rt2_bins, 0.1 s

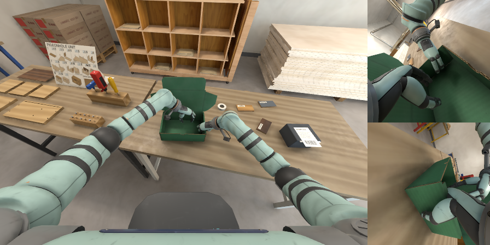R 505 -115 21, 40 -4 -92, 9 100 -1, 3, tips 13 34 103, 22 49 104, 4 51 104. L 532 -17 73, 3 -5 -100, -12 99 -5, 39, tips 12 -14 105, 18 -65 106, 4 -66 105. Base. Head 0 49. Camera 94 1 608, 62 0 -78, 0 -100 0

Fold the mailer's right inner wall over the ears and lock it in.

0 128 128 128 128 128 128 255 128 128 128 128 128 128 128 128 128 127 115 137 127 123 119 134 128 128 128 128 128 128 128 128 128 128 128 128 128 128
